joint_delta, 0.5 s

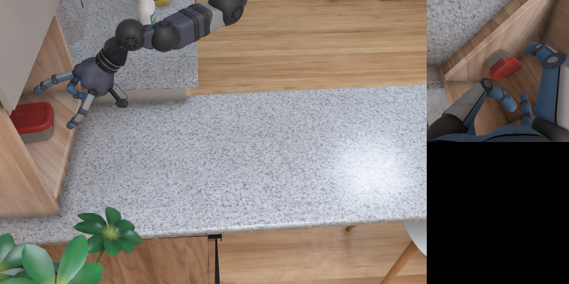R joints 62 16 84 33 -53 -8, 143 -536 163, 0 -71 -70, 1 -70 71, 42, tips 0 27 98, 72 0 147, 0 86 147, -72 0 147. Torso joints 546. Base. Camera 936 -353 842, -64 15 -75, 23 97 0

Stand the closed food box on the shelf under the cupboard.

R376415635698483407500t500500502i500500500m500500500r500500500 B500500500
